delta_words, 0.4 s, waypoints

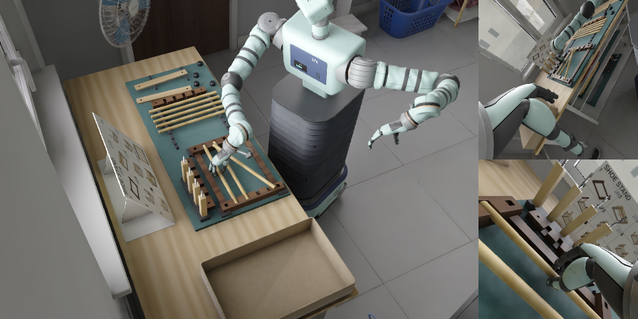R -56 1446 1151, 0 100 0, -90 0 -43, 11, tips 12 28 105, 19 52 106, 3 52 106. L 522 1208 1098, 0 100 0, 99 0 13, 81, tips 13 10 103, 18 -89 104, 3 -90 105. Base. Camera 1489, 1 76 64, 100 -1 0

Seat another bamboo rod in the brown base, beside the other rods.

R right 0 close 11t501512497i499497500m500496500 L right 0
